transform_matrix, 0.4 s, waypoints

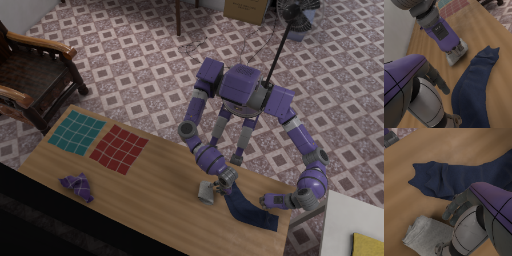R 513 57 891, 21 -59 -78, -26 73 -63, 40, tips 15 19 124, 24 74 126, 6 74 126, -10 41 66. L 501 317 972, 1 0 -100, -26 97 0, 24, tips 15 -19 124, 15 -74 125, 7 -43 74, -10 -40 66. Base. Camera 948 116 2184, -47 -21 -86, -43 90 1
right matrix: -0.943 -0.255 0.215 0.513 -0.334 0.733 -0.593 0.057 -0.006 -0.630 -0.776 0.891; gripper: 0.040; thumb: 0.015 0.019 0.124; index: 0.024 0.074 0.126; middle: 0.006 0.074 0.126; ring: -0.010 0.041 0.066
left matrix: -0.965 -0.261 0.006 0.501 -0.261 0.965 0.000 0.317 -0.006 -0.002 -1.000 0.972; gripper: 0.024; thumb: 0.015 -0.019 0.124; index: 0.015 -0.074 0.125; middle: 0.007 -0.043 0.074; ring: -0.010 -0.040 0.066
base: 0.000 0.000 0.000

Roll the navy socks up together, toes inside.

right matrix: -0.973 -0.199 0.117 0.520 -0.230 0.872 -0.432 0.043 -0.016 -0.447 -0.894 0.907; index: 0.024 0.074 0.125
left matrix: -0.965 -0.262 0.005 0.502 -0.262 0.965 0.002 0.317 -0.006 0.000 -1.000 0.972
